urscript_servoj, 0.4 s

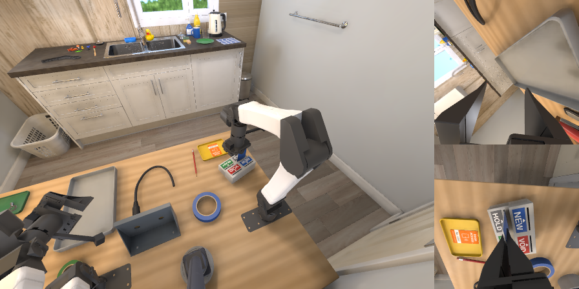R joints 6 -6 117 69 90 -99, 314 -316 852, 0 1 -100, -96 -26 0, 1. L joints -25 -61 158 27 65 29, 280 301 868, 86 -7 -50, -29 74 -61, 75. Camera -86 -30 1406, 64 -26 -73, -38 -93 0
servoj([0.1044, -0.0998, 2.0358, 1.2062, 1.5636, -1.7321]) # right
rq_move(252) # right
servoj([-0.4352, -1.0686, 2.7642, 0.4634, 1.1290, 0.5042]) # left
rq_move(0) # left

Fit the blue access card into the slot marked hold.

servoj([0.1044, -0.0967, 2.0762, 1.1590, 1.5641, -1.7354]) # right
rq_move(255) # right
